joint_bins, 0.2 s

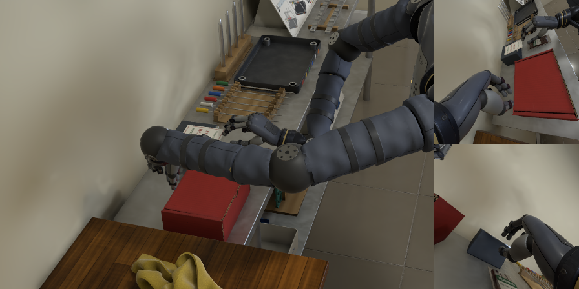R joints 49 36 -106 91 -54 -92 125, 580 -192 80, 89 -16 -43, 42 -7 90, 23, tips 15 28 124, 23 66 125, 6 66 125, -10 40 66, -21 39 60. L joints 76 22 -78 47 111 -63 -60, 675 105 153, -1 -6 -100, -25 97 -5, 13, tips 15 -33 125, 23 -61 126, 6 -61 125, -10 -40 66, -21 -39 59. Torso joints 743. Camera 293 1419 1182, 16 -81 -57, -99 -15 -7

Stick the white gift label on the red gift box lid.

128 128 128 128 128 128 127 60 128 128 128 128 128 128 128 128 128 128 128 128 128 128 128 128 129 128 129 128 128 128 33 128 128 128 128 128 128 128 128 128 128 128 128 128 128 128 128
